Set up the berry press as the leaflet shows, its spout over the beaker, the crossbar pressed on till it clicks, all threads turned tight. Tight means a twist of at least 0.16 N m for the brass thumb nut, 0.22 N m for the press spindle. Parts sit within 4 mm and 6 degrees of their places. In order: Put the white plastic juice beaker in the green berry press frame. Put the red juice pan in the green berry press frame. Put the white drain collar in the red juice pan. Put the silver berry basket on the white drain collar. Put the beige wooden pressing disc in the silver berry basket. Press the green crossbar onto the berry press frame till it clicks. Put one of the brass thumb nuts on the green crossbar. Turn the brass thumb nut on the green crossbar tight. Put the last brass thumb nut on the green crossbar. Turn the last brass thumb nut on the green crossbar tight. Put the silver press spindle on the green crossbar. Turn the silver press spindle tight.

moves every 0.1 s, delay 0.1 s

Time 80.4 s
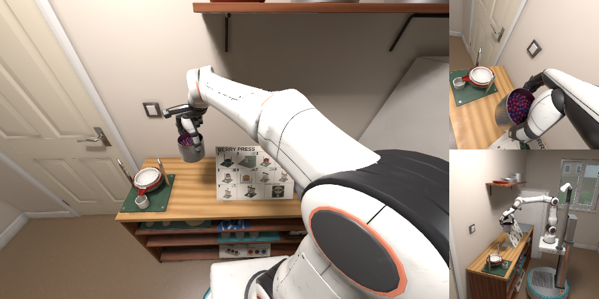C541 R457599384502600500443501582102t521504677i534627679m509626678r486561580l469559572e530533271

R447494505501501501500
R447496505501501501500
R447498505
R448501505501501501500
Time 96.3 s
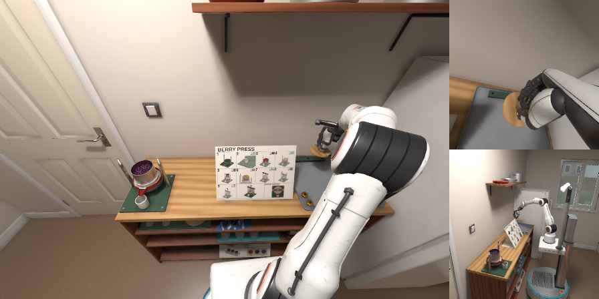C541 R627631413502600501539498592016t522550675i534588677m508587676r486561579l469559572e559544297

R463458489499495501500
R463460489499495501500
R461461488498496501500
R460462488499496501500
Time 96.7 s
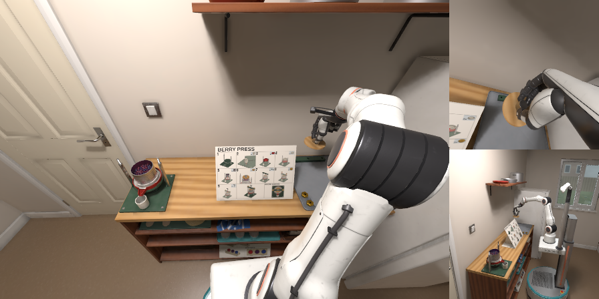C541 R611613408502600501533498594016t521550675i534588677m508587676r486561579l469559572e550538287

R458465488499496501500
R456468488499496501500
R454470488499495501500
R453473487499495501500
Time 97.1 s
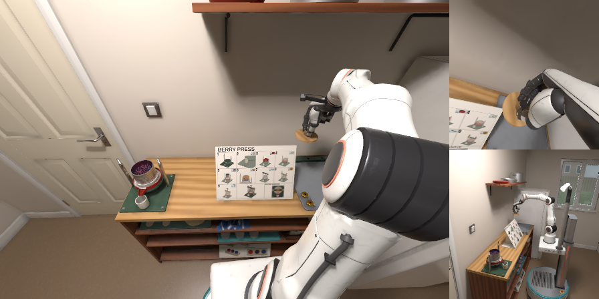C541 R592599403502600501527498596016t521550675i534588677m508587676r486561579l469559572e541534277

R452476487499496501500
R450478486499496501500
R450482487499496501500
R449486487499496501500
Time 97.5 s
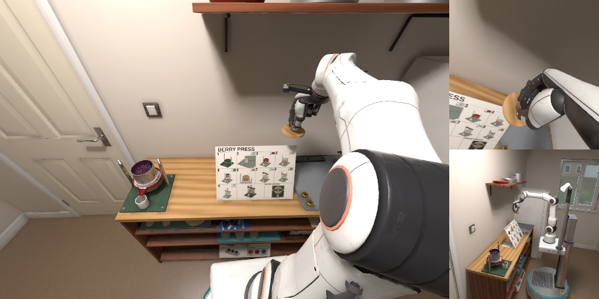C541 R571590398502600501522499598016t521550675i534588677m508587676r486561579l469559572e536533266

R447489486499496501500t505537484i496477491
R447491486499495501500
R448494487499495501500
R448497487499496501500
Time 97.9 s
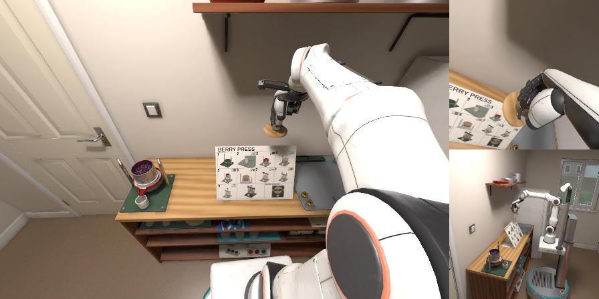C541 R545587391502600501515499599016t522550675i535588677m508587676r486561579l469559572e534533256

R447500486500496501500
R447502486500496502500
R447505487499496502500
R449507488499495501500
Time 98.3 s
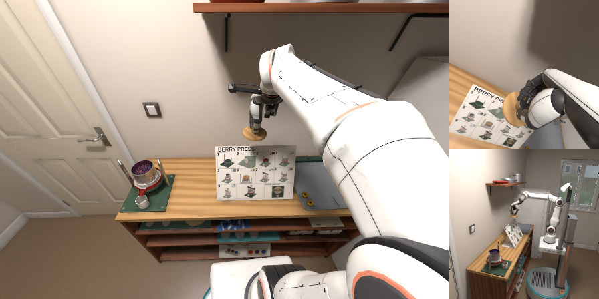C541 R525588386502600501510499599016t522550675i535588677m508586676r486561579l469559572e536534250

R448510487499495501500
R448511487500496501500
R449513487500496501500
R450513488499496502500
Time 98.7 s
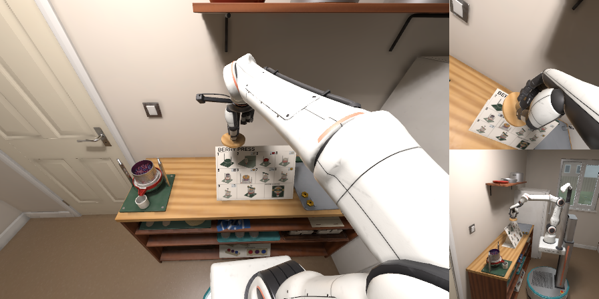C541 R503593381502600501504499600016t522550675i535588677m508586676r486561579l469559572e540534250

R449513488499496502500
R449513488500495501500
R450513488500495501500
R450513488499496502500
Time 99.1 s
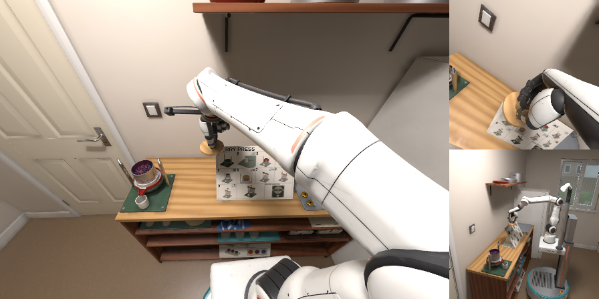C541 R480599376502600501498499600016t522550675i535588677m508586676r486561579l469559572e541533255

R450514489499496502500i495476491m500483493
R449514490500496501500
R449514490500496501500
R450514491500496501500
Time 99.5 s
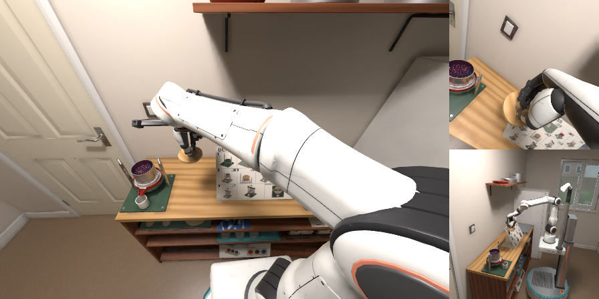C541 R457606371502600501492500600016t522550675i535588677m509587677r486561579l469559572e535533264

R450514493500496502500
R449515494500495502500
R451515496500495501500
R450516498500496501500
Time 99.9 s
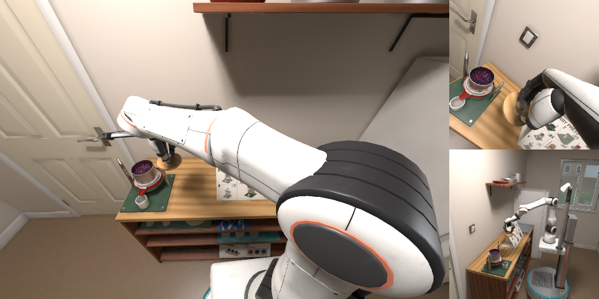C541 R432613368502600501485500599016t522550675i535588677m509587677r486561579l469559572e524534272

R450516501500497502500
R451517504500497502500
R453518511500497502500
R456519518
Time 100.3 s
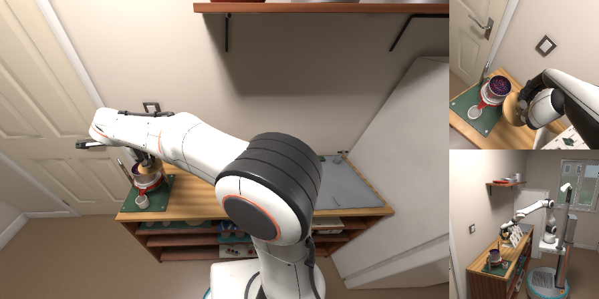C541 R410622371502600500481500598016t522550675i535588677m509587677r486561579l469559572e508539282

R462519528500498501500t506537484i494476490m499483492
R467520535
R472519536501500502500
R476517533
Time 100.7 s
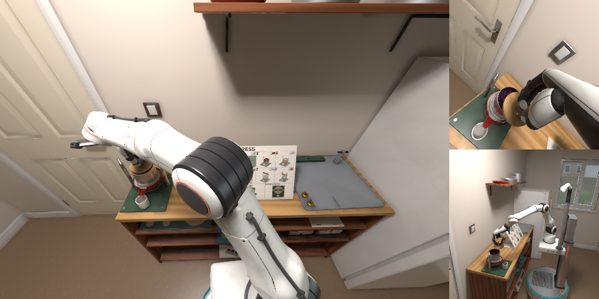C541 R397630383502600499480501598016t522549675i534588677m508586677r486561579l469559572e492551294

R485516522
R495515510
R500508504
R502501502
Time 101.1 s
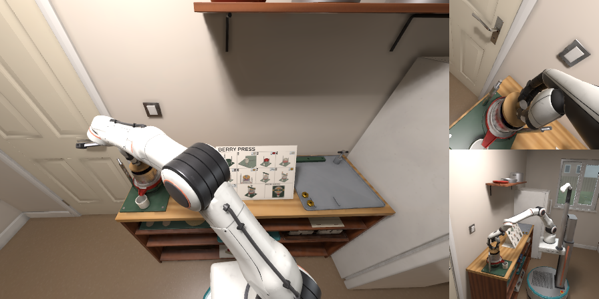C541 R392636389501600500480500598016t522549675i534588677m508586677r486561579l469559572e487556298

hold
hold
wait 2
R502498499
R503498499
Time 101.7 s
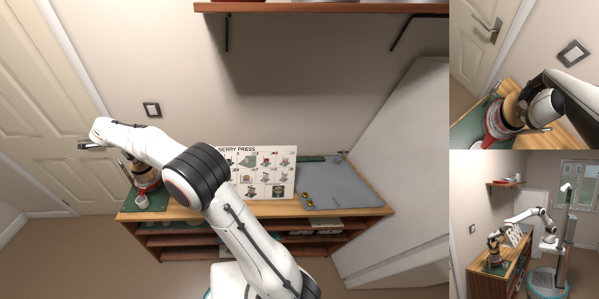C541 R392636390501600500480500598016t522549675i534588677m508586677r486561579l469559572e487556298

R503498499
hold
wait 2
R502499498
R503500496501500500500
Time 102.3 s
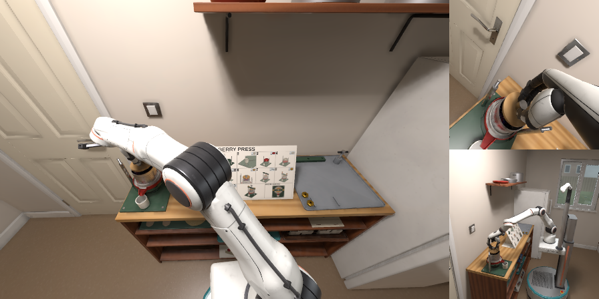C541 R393636389501600500480500598016t522549675i534588677m508586677r486561579l469559572e487556298

R502502495
R502503495501500501500
R502504497
R501503499
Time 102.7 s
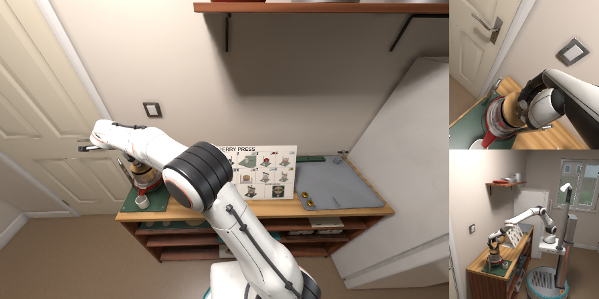C541 R393638388500600502480498598016t522549675i534588677m508586677r486561579l469559572e488554297

R501503499
R502504499
R502503499
R501503499
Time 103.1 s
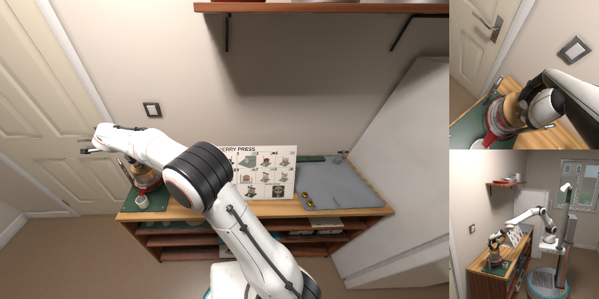C541 R393640388500600502480498598016t522549675i534588677m508586677r486561579l469559572e488555297

R501503499t505536484i496475490
R501504499501500500500
R501504499
R501504498
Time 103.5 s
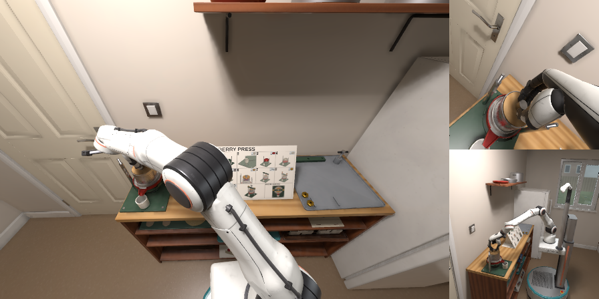C541 R393643388500600503480498598016t522549675i534588677m508586677r486561579l469559572e487555297

R501504499
R501503499
R501501499
hold
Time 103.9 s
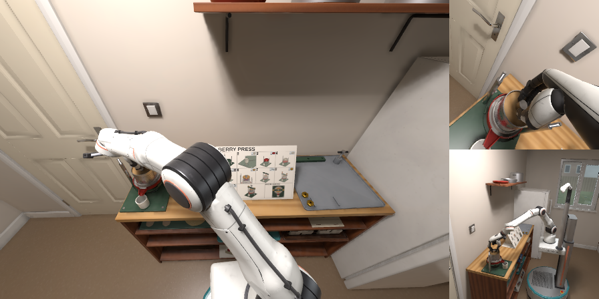C541 R393644388500600503480497598016t522549675i534588677m508586676r486561579l469559572e487555297

hold
Rt502523492i497485495m500490496
Rt500504499i499497499m500498499
Rt500499500i500501500m500501500
Rt500499500i500501500m500502500
Rt500499500i500502500m500502500
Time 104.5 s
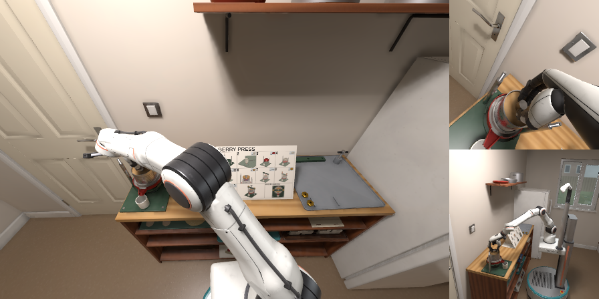C541 R393645388500600503480497598021t522547675i534590678m508588677r486561579l469559572e487555297

Rt500498500i500502500m500502500
Rt500493500i500505500m500506500r500499502l501498503
Rt500492501i499505500m500507501r500499505l500498505
Ri499503500m501505501r500496507l501496506
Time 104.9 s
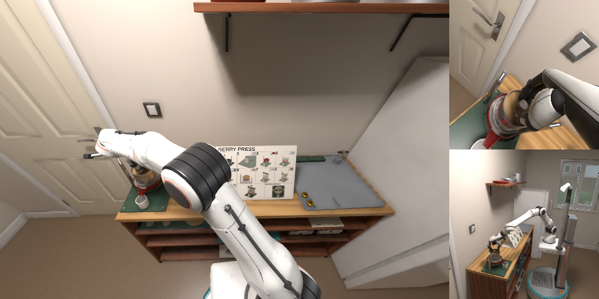C541 R393645388500600503480498598032t522541676i534595678m508594677r486560582l469557575e487556297

Ri499500500m501501501r500498508l501498507
Ri500499500r500500506l501500505
Rr500500506l500501504
R502496499r500500503l500500503
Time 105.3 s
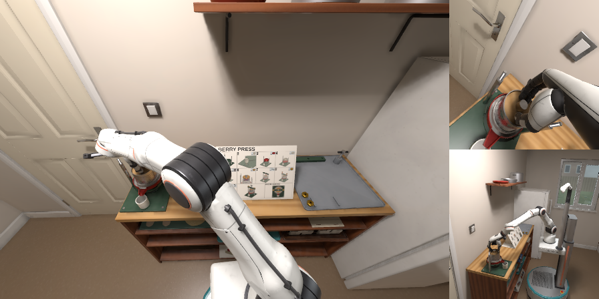C541 R393645388500600503480498598035t521538676i534595678m509595678r486558592l469556582e487556297

R502489499r500500503
R504481500t500497500i500503500m500503500r500500502
R514473501l501500501
R527469502
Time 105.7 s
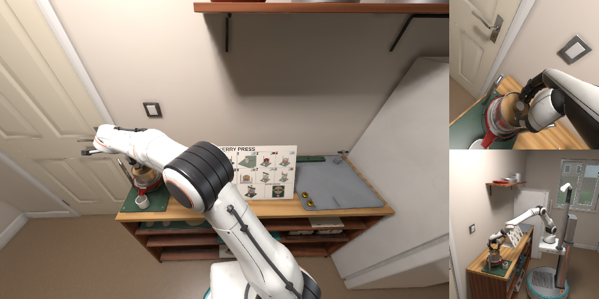C541 R397636389500600503480497598040t521536676i534598678m509598678r486557594l470555584e490553296

R538468503
R544471504
R547471504500501500500
R547471504
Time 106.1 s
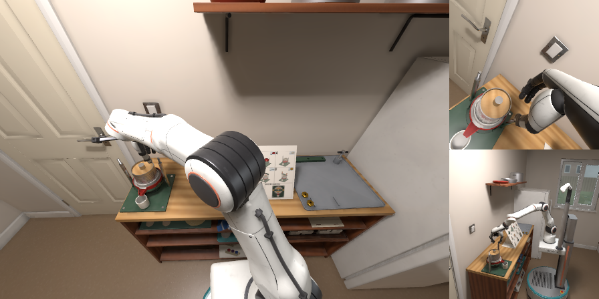C541 R413625390499600503480497598041t521535676i534598678m509598678r486557594l470555585e503543291

R547471504
R548472505499501499500
R547472504499502499500
R547472504
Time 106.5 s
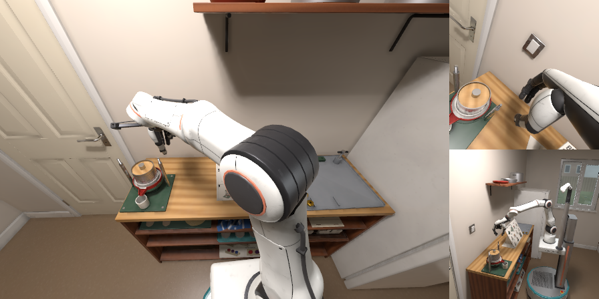C541 R436611393499600503482497598041t521535676i534598678m509598678r486557594l470555585e516538284

R548471505500501499500
R548472505500501499500
R548474504500502499500
R550475504
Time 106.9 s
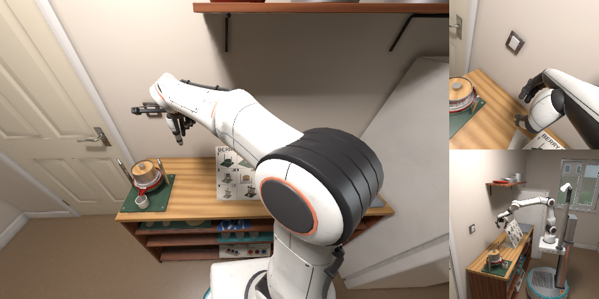C541 R454601395499600503483496599041t521535676i534598678m509598678r486557594l470555585e526534277

R551477504
R551479504500501499500
R551481504500502500500
R553482505
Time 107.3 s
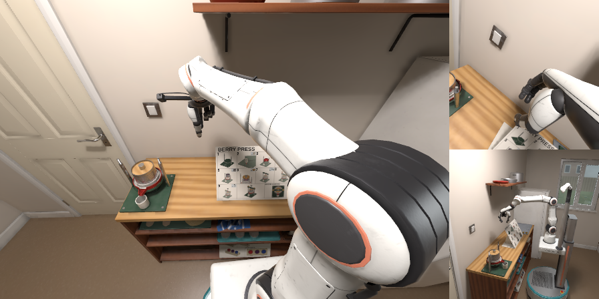C541 R476592397499600504485496599041t521535676i534598678m509598678r486557594l470555585e532533270

R554486505500501499500
R553488504
R553490503501502499500
R554493504
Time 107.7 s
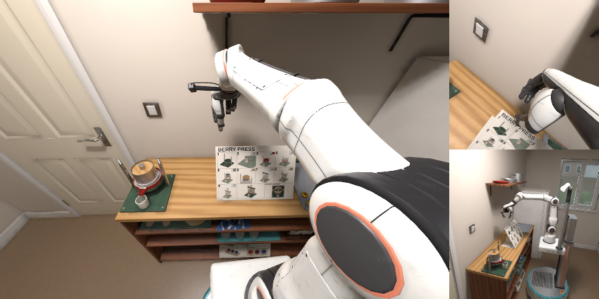C541 R499587399499600504486495599041t521535676i534598678m509598678r486557594l470555585e535533264

R554496504
R555498504500501499500
R553501503500502499500
R553503503
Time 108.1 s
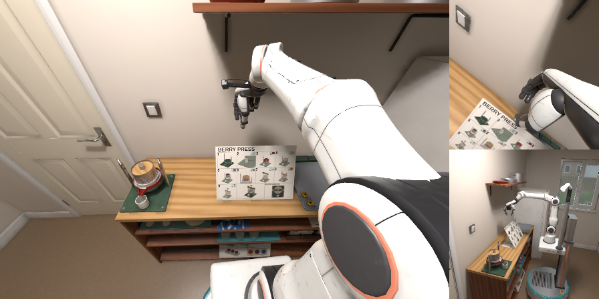C541 R525586401499600505488495599041t521535676i534598678m509598678r486557594l470555585e535533263

R553506503500501499500
R554509503500502499500
R553512503
R552513504
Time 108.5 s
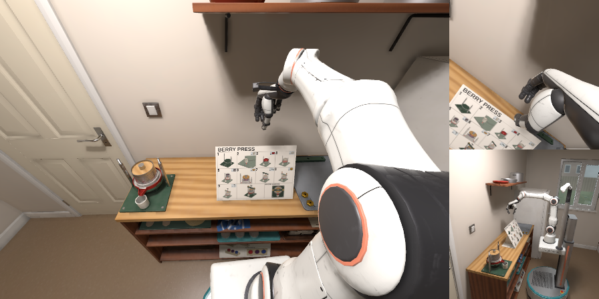C541 R546590403499600505489495599041t521535676i534598678m509598678r486557594l470555585e535533266

R551515504501502499500
R550518505
R549521505
R548523506500501500500
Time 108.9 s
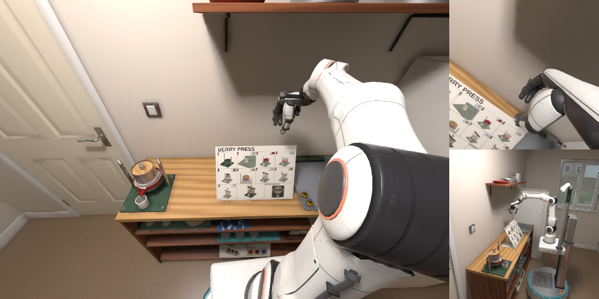C541 R568598405499600505490495599041t521535676i534598678m509598678r486557594l470555585e539534273

R546524506501502500500
R546527507
R544529508
R542530508500502499500
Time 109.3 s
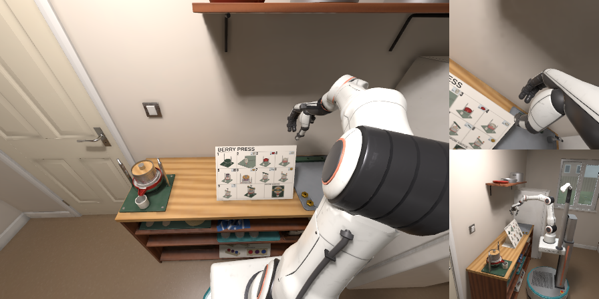C541 R588610409499600506492494599041t521535676i534598678m509598678r486557594l470555585e546536283

R541533508
R539534509501501499500
R537536509501501499500
R536536509501502499500
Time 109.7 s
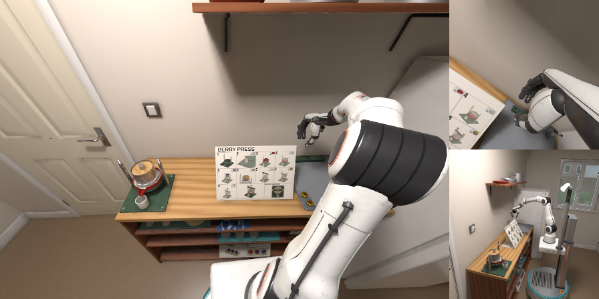C541 R606625413499600505494495600041t521535676i534598678m509598678r486557594l470555585e556541294

R534537510
R533539510502501499500
R533540511502501499500
R532539511501502499500
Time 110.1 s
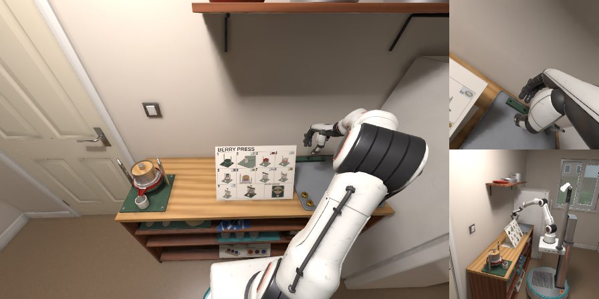C541 R622643418499600506495494600041t521535676i534598678m509598678r486557594l470555585e567550304

R532539511
R532540511
R532540511
R531539511502501499500
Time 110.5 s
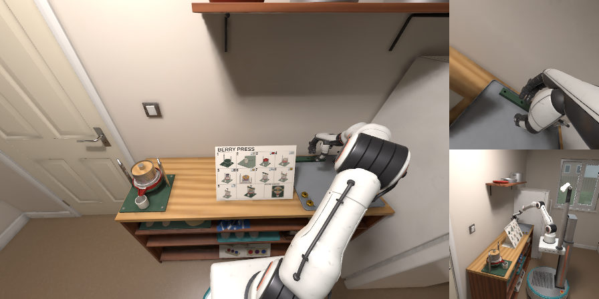C541 R638663423499600506496494600041t521535676i534598678m509598678r486557594l470555585e579563313

R529536510
R525532509
R518525506
R509519504
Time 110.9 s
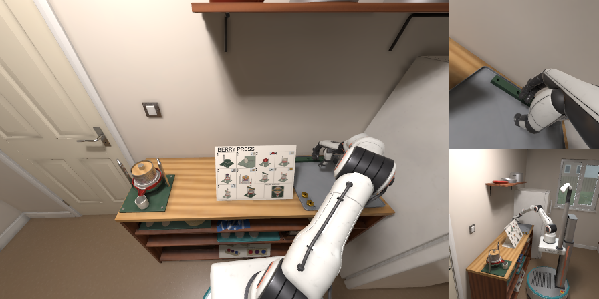C541 R648677426499600506497494600041t521535676i534598678m509598678r486557594l470555585e588578319

R502508502
hold
R499498500
hold
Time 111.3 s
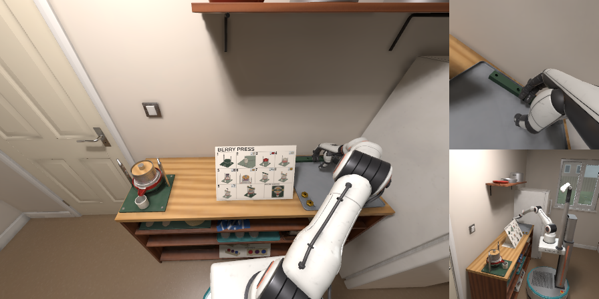C541 R649678427500600507497493600041t521535676i534598678m509598678r486557594l470555585e589579319

Ri500501500
Rt521507501i501516502m500507502r500499501
Rt556535489i503548496m500537506r500497520l500499506
Rt571563467i504579479m499581495r494533566l495510541
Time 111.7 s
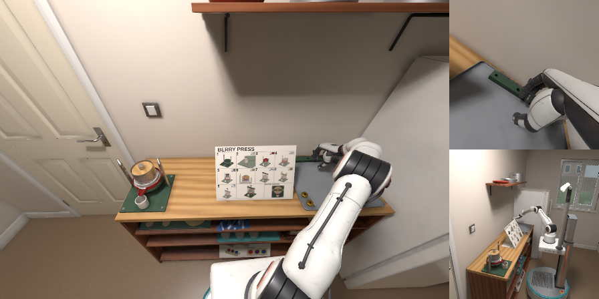C541 R649678427500600507497493600051t563554673i536631678m510622684r486554607l471555589e589579319

Rt550582445i503583462m497597474r489606568l483558562
Rt501582437i501554466m497574465r489648517l469607534
Rt481553459i500522481m498532478r495612477l478605494
Rt486520485i500506494r501535482l492548485
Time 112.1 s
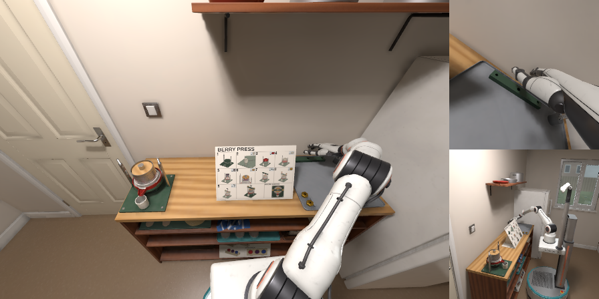C541 R649679426500600507497493600034t587642608i538698644m508698663r475695649l443655638e589579320

Rt495500503i501498502m498504497r501500499l500513490
Rt496487516i502486513m498441518r503460522l501492506
Rt485479522i500468524m499374488r507390511l510442517
Rt472473521i503471520m501370436r509363454l523393487
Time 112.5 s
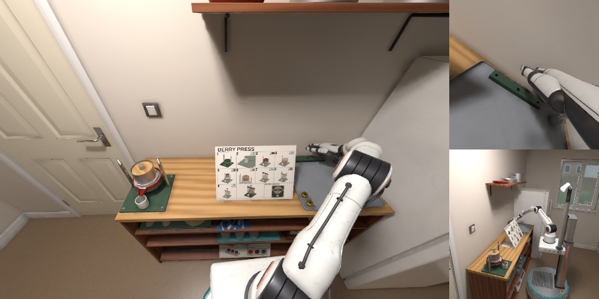C541 R649678427500600507497493600002t576633622i539683657m505631680r479647670l445648641e588579320

Rt470478512i502473515m502424417r507404419l523403444
Rt480491502m501482447r503470429l522454435
Rt493495502l507495463
Rt499497500m500501492l501500491
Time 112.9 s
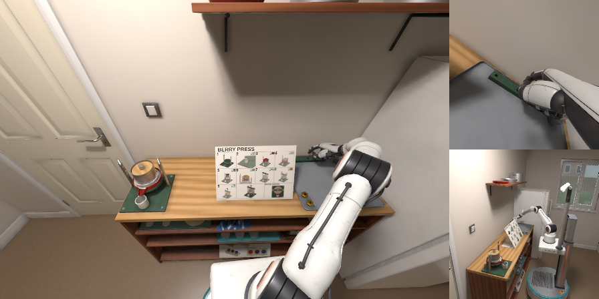C541 R649678427500600507497493600000t547614633i541657672m508555597r486552587l469552583e588579319

R499500500m500502493r500500497l500500496
R498503504r500501498l500500497
R497508508t500499500r500501498
R497514508t499499501l500501498
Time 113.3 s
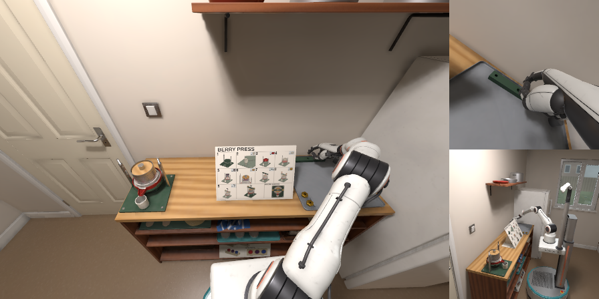C541 R648680429500600507497493600000t547611634i541656672m508557590r486553584l469553579e589582321

R498518505500500499500
R499515501
R500511498
R500505494
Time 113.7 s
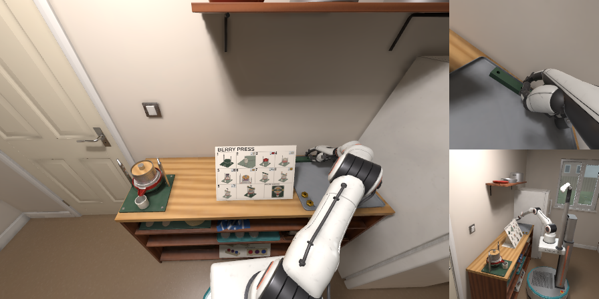C541 R648687430500600507497493600000t546611634i541656672m508557590r486553583l469554578e590586323

R500501490
R500499488
R499499489
R499494494i499496502
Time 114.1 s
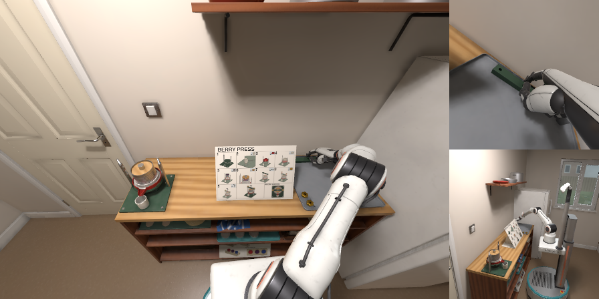C541 R648688426501600507497493600000t546610634i541659671m508557590r486553583l469554578e590583321

R499488500
R499481501i499495502
R499478501i500498501
R499478500i500501500
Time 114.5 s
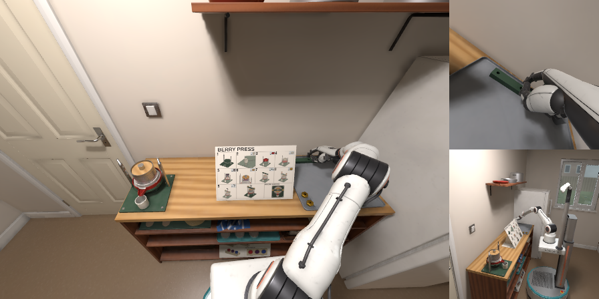C541 R649681427501600507497493600000t546610634i541654673m508557590r486553583l469554578e589580320

R499482499i500502499
R499489499
hold
hold
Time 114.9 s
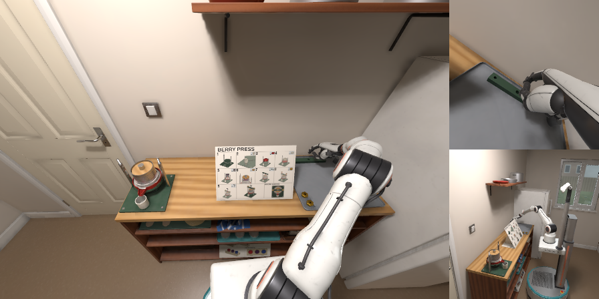C541 R649677427501600507497493600000t546610634i541656672m508557590r486553583l469554578e588578319

hold
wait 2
R498499499
R497499499
hold
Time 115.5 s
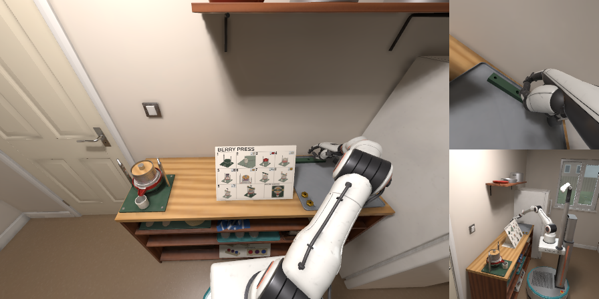C541 R648677427501600507497493600000t546610634i541656672m508557590r486553583l469554578e588578319

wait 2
Rt500499502m500500501
Rt499481521i498498502m500498515
Rt493445540i496496503m499511553r500501502l501500501
Rt485409541i494493504m500551579r500502507l501500502
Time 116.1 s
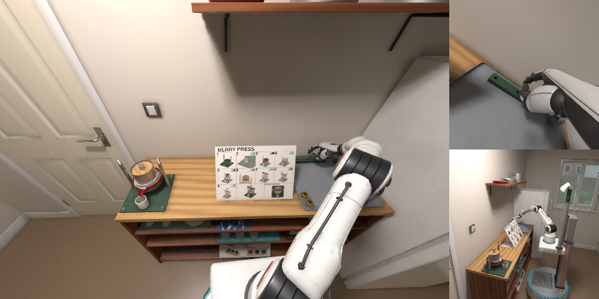C541 R648677427501600507497493600000t545590656i539655674m508555611r486554584l469554578e588578319

Rt481399521i495494503m501581567l501501504
Rt482427502m502572532
Rt489462494m502542505r500501502l501500502
Rm500520499r500501502l501500502
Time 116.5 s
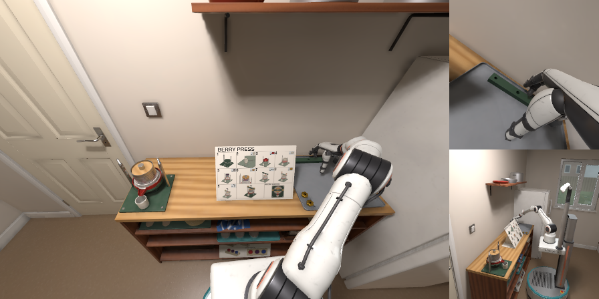C541 R648677427501600507497493600136t522487676i534649677m509642678r486556591l470554582e588578319

Rr500501502l501501502
Rt499506501i500493501m500493500r500501503l500502502
R498498500t500511501i500487501m500487500
R497498502501500500500t500512501i500486501m500487501
